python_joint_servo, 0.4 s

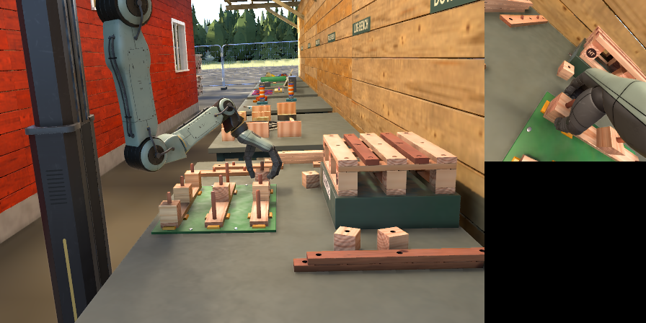R joints -42 -2 113 -29 -87 47, 466 233 63, 0 -1 -100, 98 -17 0, 48, tips 19 23 148, 27 91 150, 5 91 150, -16 82 145. Torso joints 717. Base. Camera 260 -1288 459, 9 97 -22, 99 -10 -5
arm.servo_j([-0.740, -0.039, 1.981, -0.508, -1.524, 0.824])
arm.gripper.move(0.048)
arm.move_thumb(0.019, 0.023, 0.148)
arm.move_index(0.027, 0.091, 0.150)
arm.move_middle(0.005, 0.091, 0.150)
arm.move_ring(-0.016, 0.082, 0.145)
torso.move(0.717)
base.move(0.000, 0.000, 0.000)

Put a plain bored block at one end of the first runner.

arm.servo_j([-0.762, 0.010, 2.005, -0.555, -1.642, 0.885])
arm.gripper.move(0.069)
arm.move_thumb(0.020, 0.012, 0.148)
arm.move_index(0.027, 0.102, 0.150)
arm.move_middle(0.005, 0.101, 0.150)
arm.move_ring(-0.016, 0.099, 0.145)
